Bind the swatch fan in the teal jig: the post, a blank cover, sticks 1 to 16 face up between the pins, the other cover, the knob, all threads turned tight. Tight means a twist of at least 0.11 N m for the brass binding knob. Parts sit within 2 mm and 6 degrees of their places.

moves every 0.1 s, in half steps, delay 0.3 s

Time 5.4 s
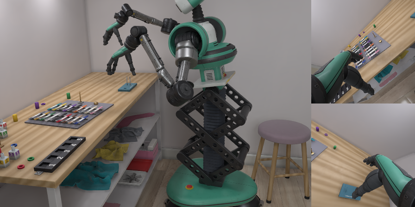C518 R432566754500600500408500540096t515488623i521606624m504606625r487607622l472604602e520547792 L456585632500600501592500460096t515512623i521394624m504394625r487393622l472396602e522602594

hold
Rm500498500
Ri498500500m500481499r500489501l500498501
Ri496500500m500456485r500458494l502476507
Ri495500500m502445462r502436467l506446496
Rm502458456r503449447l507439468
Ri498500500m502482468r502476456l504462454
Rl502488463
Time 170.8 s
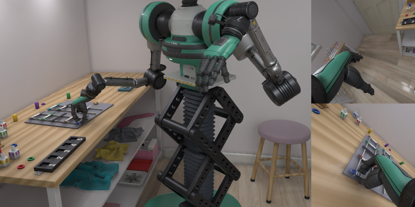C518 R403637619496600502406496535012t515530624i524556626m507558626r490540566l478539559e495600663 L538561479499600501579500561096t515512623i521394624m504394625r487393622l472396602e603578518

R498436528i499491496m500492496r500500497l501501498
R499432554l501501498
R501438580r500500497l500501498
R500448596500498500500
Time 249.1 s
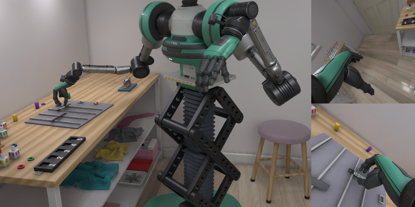C518 R368634671497600502407497535021t515528625i524564625m507564626r490540566l479539559e475589682 L538561479499600501579500561096t515512623i521394624m504394625r487393622l472396602e603578518

R500506500
R500502500500498502500
Rt500505500i500497500m500496500
Rt500507500i500495500m500494500
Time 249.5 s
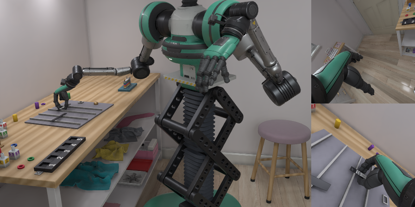C518 R368637671497600501407497535021t515528625i524564625m507564626r490540566l479539559e475589681 L538561479499600501579500561096t515512623i521394624m504394625r487393622l472396602e603578518

Ri500495500m500494500
Rt500507500i500494500m500494500
Rt500503499i500499500m500498499
Rt501510496i499497498m499496497r500500499
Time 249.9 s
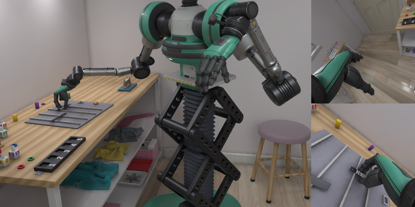C518 R368637671496600501406496535013t515533625i524561626m507560626r490540566l479539559e476589682 L538561479499600501579500561096t515512623i521394624m504394625r487393622l472396602e603578518

Rt501516494i498494497m499493496r500500497l500500498
R500498500t502519493i498491497m499491496l501500497
R500488500r500500497
R502472502r500500497l501501497
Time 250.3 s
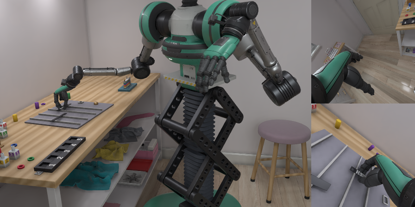C518 R368637671496600502406496535010t515534625i524560625m506559625r490540566l479539559e476589682 L538561479499600501579500561096t515512623i521394624m504394625r487393622l472396602e603578518

R509452511t501517494r500500497
R518438525r500500497l500500498
R534440547r500500497l500500498
R552448568500498500500
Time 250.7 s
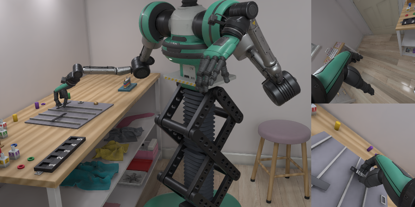C518 R368634671496600502406496535009t515535624i523559626m506559625r490540562l479539555e476589682 L538561479499600501579500561096t515512623i521394624m504394625r487393622l472396602e603578518

R561460581
R565468585500496498500r500501498l500501498
R566474587e569482534
R566478587500496500500e569480530
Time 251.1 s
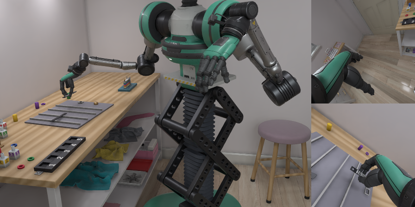C518 R377621682496600502406495534009t515535624i523559626m506559625r491540559l479540553e483587689 L538561479499600501579500561096t515512623i521394624m504394625r487393622l472396602e603578518

R566482589r499501499l500501499
R568486589500498498500
R568490589500496498500
R568494589r500502499l500501500
